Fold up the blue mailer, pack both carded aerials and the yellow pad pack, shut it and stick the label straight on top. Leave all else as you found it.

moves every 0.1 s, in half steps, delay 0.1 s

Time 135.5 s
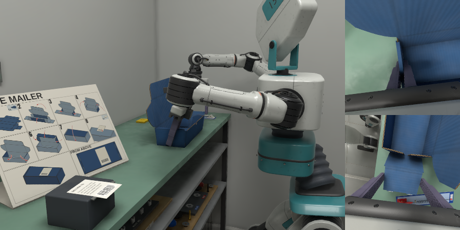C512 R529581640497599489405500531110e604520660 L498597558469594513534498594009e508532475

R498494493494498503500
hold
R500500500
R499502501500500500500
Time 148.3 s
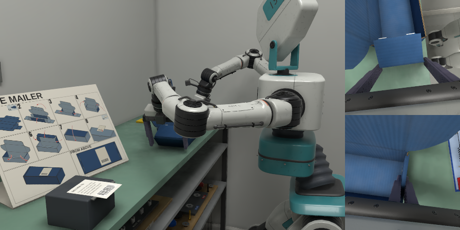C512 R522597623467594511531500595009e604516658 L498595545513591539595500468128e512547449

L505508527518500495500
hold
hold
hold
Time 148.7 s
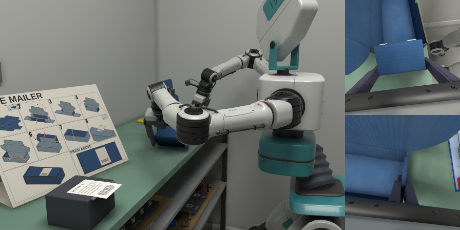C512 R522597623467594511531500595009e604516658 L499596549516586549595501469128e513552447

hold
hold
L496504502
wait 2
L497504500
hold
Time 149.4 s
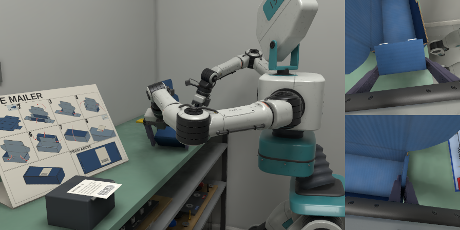C512 R522597623467594511531500595009e604516658 L499596549516586549595501469128e513552447

L499502504501500499500
L504504517508500497500
L508506529515500495500e501506499
L509504535517500494500e504512493
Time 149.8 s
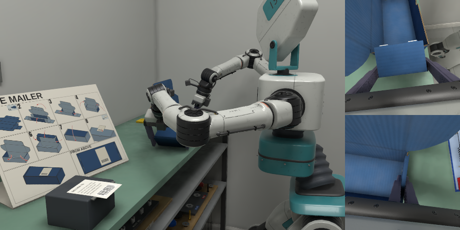C512 R522597623467594511531500595009e604516658 L500597552517583553595500469128e514553447

R501526499 L507500534520500494500
R501514499e497498497 L507502531522500493500
R501504499498498496510e500494497 L505500527521500492500
R501502499498498496506 L505500518513500495500
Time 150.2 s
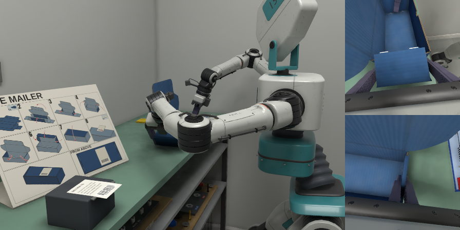C512 R522597624468594511531500595009e604515658 L501597558521574564595500469128e514556446

R500502497
hold
hold
hold
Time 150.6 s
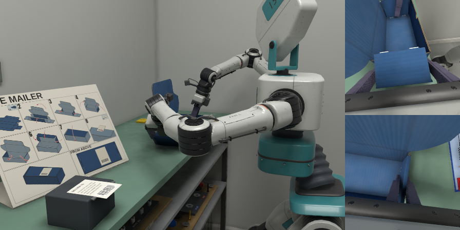C512 R522597624469594510531500595016e604515657 L502597559522571567595500469128e515558445

R501500499 L503500506503500500500
R501496499 L506500517513500495500
R500488497 L508498527521500492500
R498484496 L511498532522500493500
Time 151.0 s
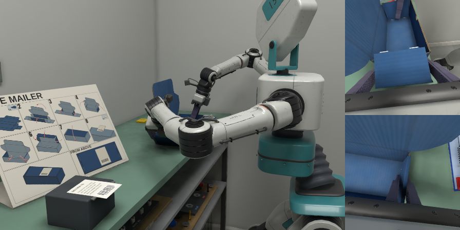C512 R523596624469595511531499595016e604514657 L503596562524565572595499469128e516561444

R498486496 L511498532518500495500
R499492499 L508500521511500497500
L503500508
hold
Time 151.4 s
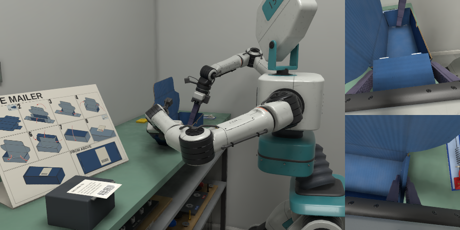C512 R522594624469595510530499595016e604514657 L504596566525557578595500469128e516564445

L501500501499502501490
L500502500499502501490
L500502500500500500486
hold
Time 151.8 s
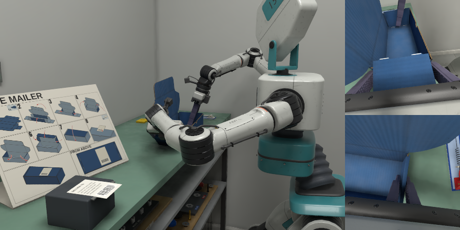C512 R522594624469595510530500595016e605514657 L504596566526557578595500468120e516564445

hold
R501500499500500500492
R501500499500500500492
R499500499500500500492 L499502501500498500490
R499500499
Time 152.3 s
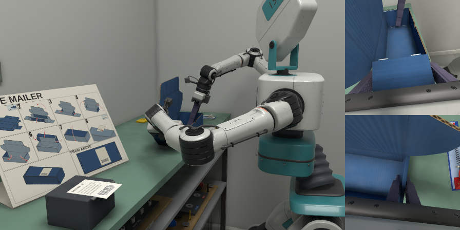C512 R522594624469595510530499595015e605514657 L504596566526557578595500468120e516564445

R498500496497500500495
R500498494496498502495
R500498494496498502495
hold
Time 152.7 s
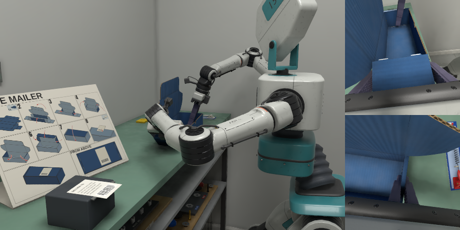C512 R522594624470594512531497595009e604514657 L504596566526558578595500468120e516564445

hold
R500508497
R500520500
R500528500
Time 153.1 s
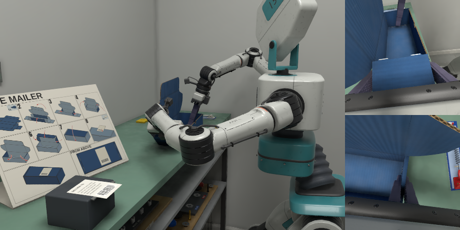C512 R522596624469595511531499595009e604515658 L504596566525559577595500469120e516564445

R501528499
R501526499
R501532499
hold
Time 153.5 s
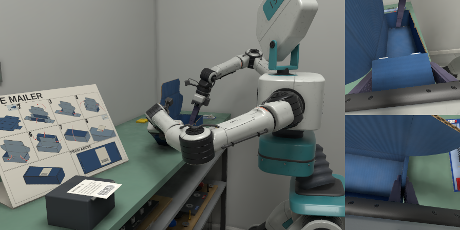C512 R522597624468594510531500595009e604516658 L504596566525558577595500469120e516564445

R503532500
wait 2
R501516499
R501506499498500496519
R501502499
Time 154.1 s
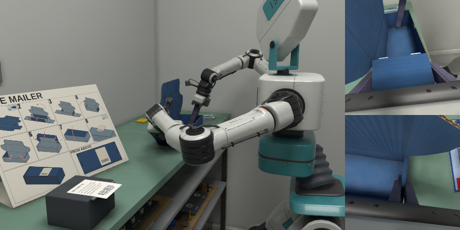C512 R522597624468594511531500595009e604516658 L504596566525558577595500469120e516564445

hold
hold
hold
hold
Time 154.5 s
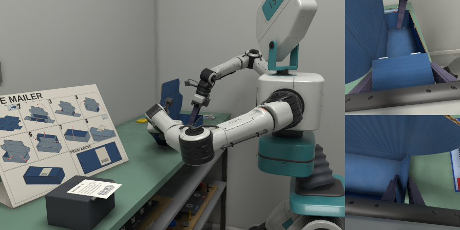C512 R522597624469594510531500595028e604516658 L504596566525558578595500469119e516564445

R501490501507502498500
R503478503514506497500e485470478
R502474504514506497500e483466474
R502476507513506495500e485474478
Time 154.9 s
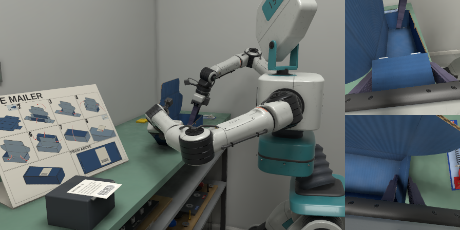C512 R523595624470594515532495594028e602513656 L504596567525557578595500469119e516564445

R503486506508504497500 L500500500
hold
hold
R500500500500500500472
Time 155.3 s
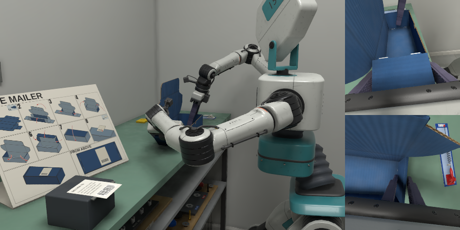C512 R523592625473594521535489593028e600509653 L504596567525557578595500469119e516564445

hold
hold
hold
hold
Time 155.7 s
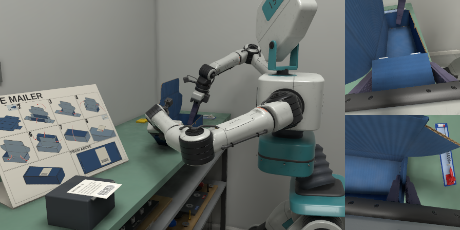C512 R523592625473594521535489593014e600509653 L504596566525557578595500469120e516564445

hold
R500504503
R500514506
R502526507
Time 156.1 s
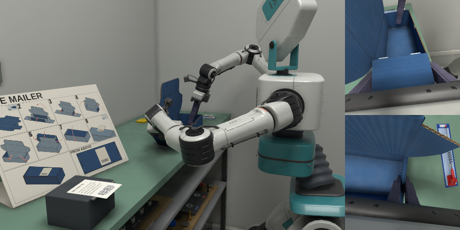C512 R523592625472594519533491594012e602510654 L504596566525557578595500469119e516564445

R503532511
R505540513
R505548513
R506552514e474518498
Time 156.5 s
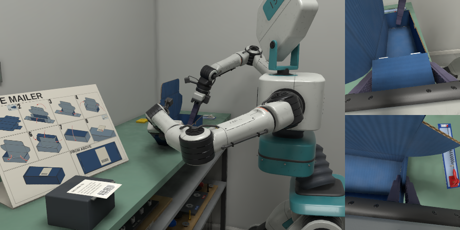C512 R523594625470594518533493594013e602512655 L504596566525558578595500469120e516564445

R506544514
hold
hold
R505520507505504494500
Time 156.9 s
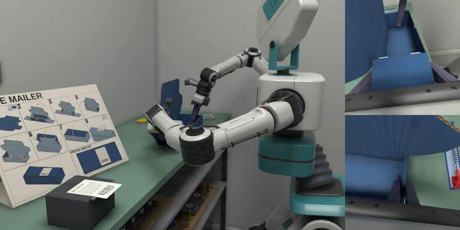C512 R523596625469594517533494594012e602514656 L504596566525557578595500469119e516564445

R503512503503504494522
R503510503
R503508503
hold
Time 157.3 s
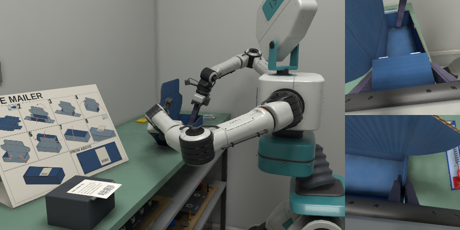C512 R523596625470594515533496594019e603515657 L504596566525557578595500469119e516564445

hold
hold
hold
hold
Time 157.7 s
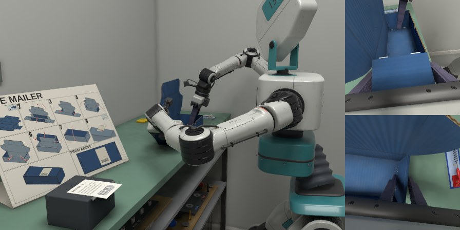C512 R523597625472594518534492594034e601514656 L504596567525558578595500469119e516564445

R500500500500500500520
hold
hold
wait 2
R500502500
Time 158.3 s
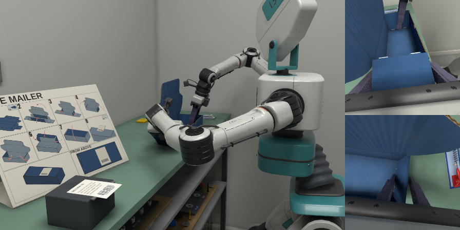C512 R523597625472594518534492594054e601514656 L504596566525558578595500469119e516564445

R500490506504498501500
R498470514511494502500
R496456516520484502500
R495454509530468500500
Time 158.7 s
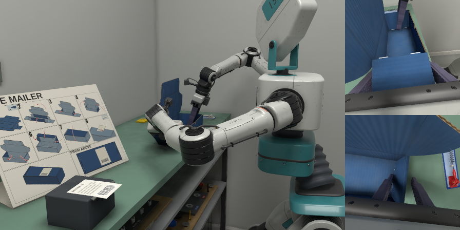C512 R523594627471593521532489594055e601513655 L504596567525557578595500469120e516564445

R492458500537452493500
R490464496538442483500e483470471
R490472493539440476500e476470467
R490480491540442474500e472474466
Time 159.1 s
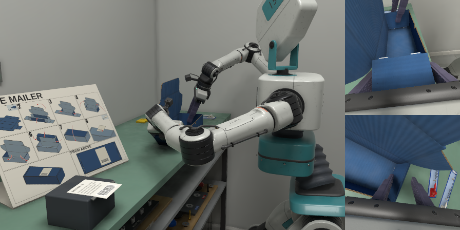C512 R521584627467588534492461592055e598505649 L504596567525557578595500469120e516564445

R491488489539444476500e470480467
R492494488536448479500e476484473
R495498487530450482500e485490481
R497502489523454483500e497496492
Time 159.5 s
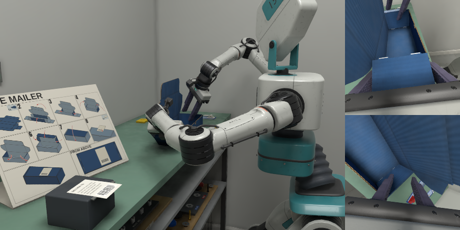C512 R519581625466583544454445569054e594502644 L504596567525558578595500469119e516564445

R498504493518460487500e503498500
R500508497512468490500
R500508503508480494500
R505508510506492497500
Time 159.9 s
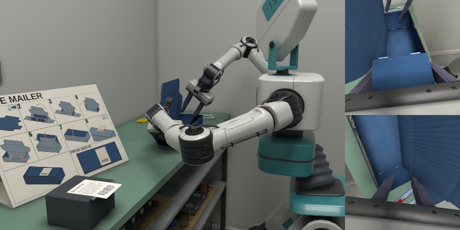C512 R518582623461580544429443541054e594501643 L504596567525558578595500469119e516564445

R505506510
R502502507
hold
hold
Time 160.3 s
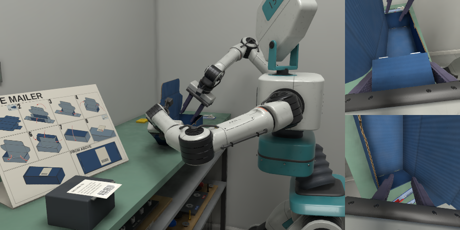C512 R519583623460580545428442538054e594502644 L504596567525558578595500469119e516564445

R502514504
R502526504
R502532504
R503536503
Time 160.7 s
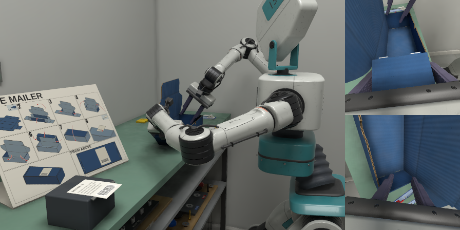C512 R518585623459579546429441538056e593503644 L504596567525558578595500470120e516564445

R503536503
R503536503
hold
hold
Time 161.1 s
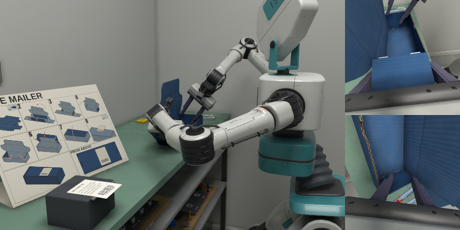C512 R518585623457577548430438536057e592503643 L505596567525557578595500470119e516564445

R503542506
R503548506
R503550506
R503550506490500488507
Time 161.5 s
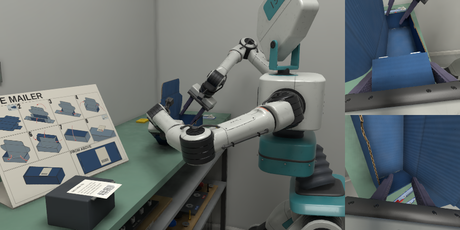C512 R518585624456575548431437536057e592503643 L505596567524557578595500470120e516564445

hold
hold
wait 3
R500516500490502488490
R498490496487506488500e510492501
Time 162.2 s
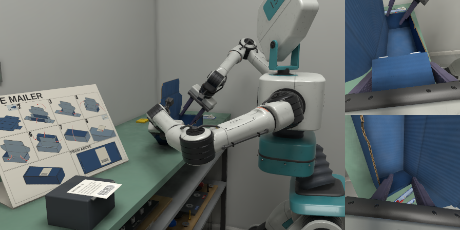C512 R518586623456576548431437536057e592503643 L505596567525557578595500470120e516564445

R501462493474528498500e518486501
R510442493464556513460e523486505
R514450499456574522460e526492513
R517474508450582522474e528502520
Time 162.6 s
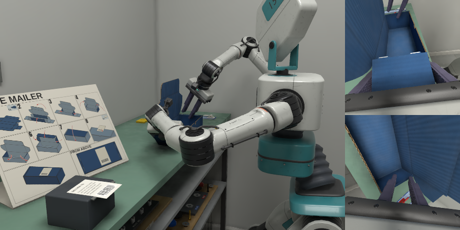C512 R519578622465583543442445560026e595501643 L504596566525557578595500469119e516564445

R517494511450586522500
R514506508450584522500
R509516505454576520500
R503520506462566517500
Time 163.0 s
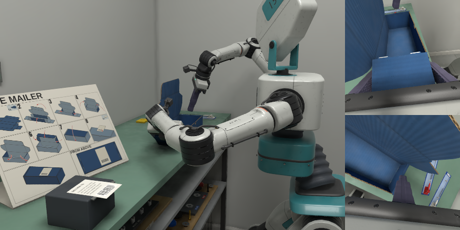C512 R523575624473592528502471596000e601503649 L504596566525557578595500469119e516564445

R499520501478540509500
R500520500
R500520500e500500500
R500518500 L500500500500500500510
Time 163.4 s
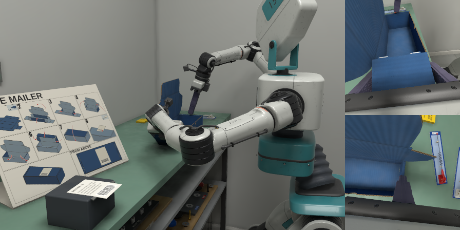C512 R523579625473594520534490594000e603507653 L504596566525557578595500469119e516564445

R500518500
hold
hold
hold
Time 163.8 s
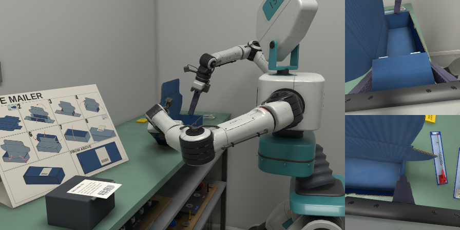C512 R523580624472594520534490594000e604506652 L504596566525557578595500469128e516564445

hold
L498502496496500502500
L492500473479500505500
L484496450459500512500
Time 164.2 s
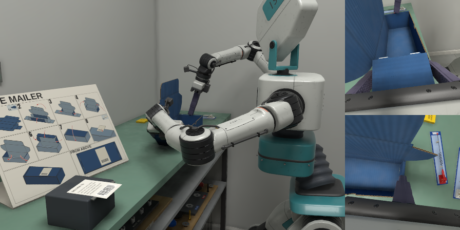C512 R523580624472594520534490594000e604506652 L504596566525558577595500469128e516564445

L479492434447500516500
L476490426441500517500
L474486425440500518500
L476478426443500518500e486428536
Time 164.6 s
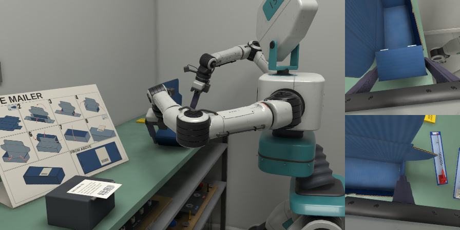C512 R523580624472594520534490594000e603506652 L500594552517584552595500469128e513551448

L479464437457498520500e494436524
L485456451472494518468
L493462475484468491500
L497472500496438463500
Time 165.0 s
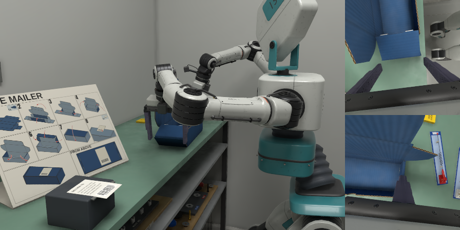C512 R523580624472594520534490594000e603506652 L496585538502598522597504474128e512538453

L499480518507424454500
L500486527514420458500
L500490533518418465500
L500494538520414472500
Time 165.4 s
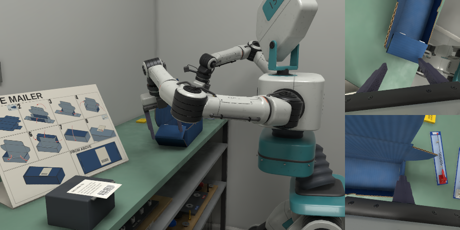C512 R523580624472594520534490594000e604506652 L496581541517594531594475523096e511539453

L504498537522412479500
L505498529522418485500e529504442
L504498517515450492500e520500464
L500500506506484497500e508500486
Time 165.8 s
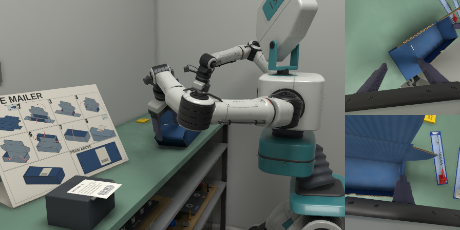C512 R523580624472594520534490594000e604506652 L497580548505585553557454568096e516541443

L499504501501498499500
L499502501
hold
hold
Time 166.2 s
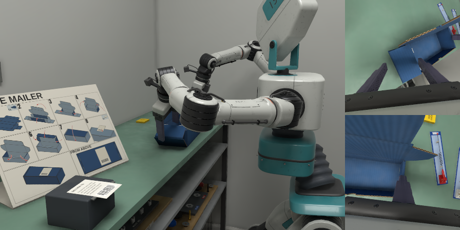C512 R523580624472594520534490594000e603506652 L497580549502583556551451571096e517541441

hold
L502504513504472496486
L505508524508448494500
L508510529507456498500
L510508534503474500500
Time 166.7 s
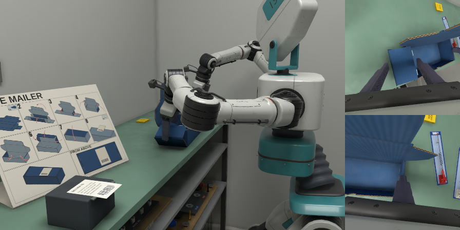C512 R523580624472594520534490594000e603506652 L499582553488581558530447579082e517540441

L510500534
L507494531500500500488
L500490527499518504500
L494490524496532510489
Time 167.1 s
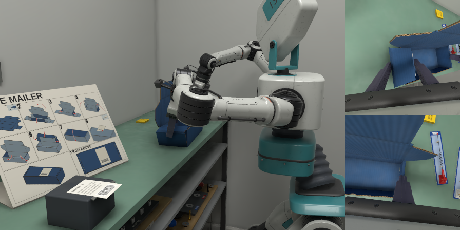C512 R523580624472594520534490594000e603506652 L500581559486581558528447580070e515539445

L498500523492522509500
L505510524486504506492
L508518515473492508500e484462559
R501518501497498500500 L504522504466488510494e487454567
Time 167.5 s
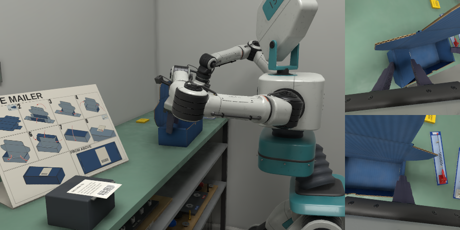C512 R523580624472594520534490594000e603506652 L501581563488585552541457581051e512537453

R499518501489496503500 L501526499469488510500
R499518501479492505500 L501532499473490508494
R499518501473490505500 L500536497475492507500
R499518501473490505500 L501538496475492507500
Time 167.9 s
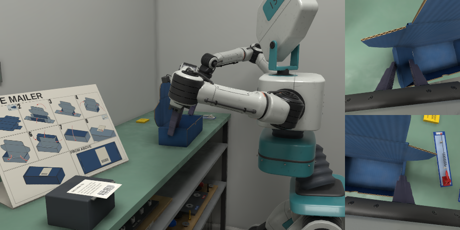C512 R523580624468594510531501595000e607509656 L501586562477593530536480591040e510529466

R500518500476490505500 L495528487475490510500
R500516500476490505500 L489512479474490511514
R499516501476490505500 L488498475469498515500
R499516501479492505500 L488488478468508520500
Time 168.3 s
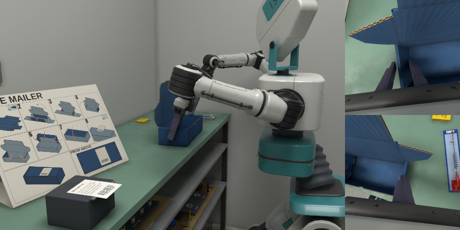C512 R523580624462592487523523595000e617520663 L500590558467594507532505595052e510524480

R499516501489494503500 L490482488468520520500
L490480496468534517500
L492476503464548510500
L492474509458558505500
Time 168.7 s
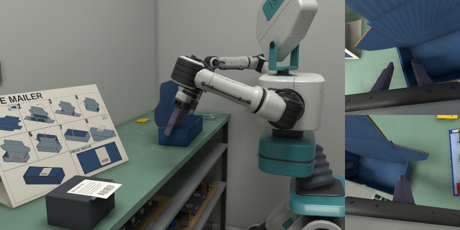C512 R523580624461590481520528594000e619522664 L498585557455589494552532579054e513519488

L495480514453560500500
L496486516452558502500
L499492516456556503500e517482543
L501496514462552503500
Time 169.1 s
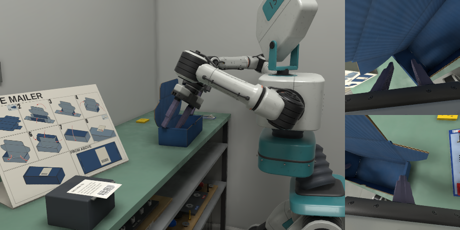C512 R523580624461590481520528594000e619522664 L498582560449585485575552541054e515516496

L501502514469548501500
L500504511474544498500
L500506506480536498500
L499508501484526499500
